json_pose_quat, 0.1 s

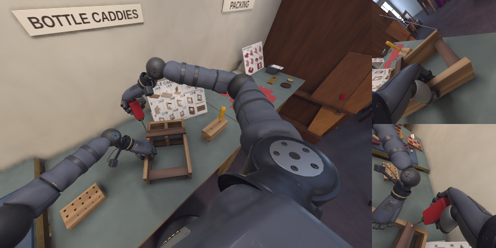R 580 -152 302, 8 6 -99, 58 81 10, 29, tips -11 25 119, 22 64 124, 7 74 126, -12 71 122, -27 68 109. L 478 -101 74, 4 -3 -100, 53 85 0, 13, tips 16 -31 124, 22 -59 126, 4 -60 125, -13 -60 121, -28 -60 109. Base. Head -40 47. Camera 111 -51 674, 52 -44 -73, -64 -76 0
{"right": {"position": [0.580, -0.152, 0.302], "rotation": [0.030, 0.306, 0.951, 0.041], "gripper": 0.029, "thumb": [-0.011, 0.025, 0.119], "index": [0.022, 0.064, 0.124], "middle": [0.007, 0.074, 0.126], "ring": [-0.012, 0.071, 0.122], "little": [-0.027, 0.068, 0.109]}, "left": {"position": [0.478, -0.101, 0.074], "rotation": [0.025, 0.277, 0.960, -0.006], "gripper": 0.013, "thumb": [0.016, -0.031, 0.124], "index": [0.022, -0.059, 0.126], "middle": [0.004, -0.060, 0.125], "ring": [-0.013, -0.060, 0.121], "little": [-0.028, -0.060, 0.109]}, "base": [0.000, 0.000, 0.000], "head": [-0.700, 0.820]}

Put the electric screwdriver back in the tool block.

{"right": {"position": [0.579, -0.152, 0.303], "rotation": [0.031, 0.306, 0.951, 0.041], "gripper": 0.014, "thumb": [0.002, 0.054, 0.112], "index": [0.021, 0.050, 0.119], "middle": [0.006, 0.062, 0.122], "ring": [-0.011, 0.066, 0.121], "little": [-0.027, 0.069, 0.109]}, "left": {"rotation": [0.025, 0.276, 0.961, -0.006], "gripper": 0.000, "thumb": [0.018, -0.050, 0.118], "index": [0.020, -0.051, 0.123], "middle": [0.004, -0.055, 0.123], "ring": [-0.012, -0.059, 0.121], "little": [-0.028, -0.058, 0.109]}}
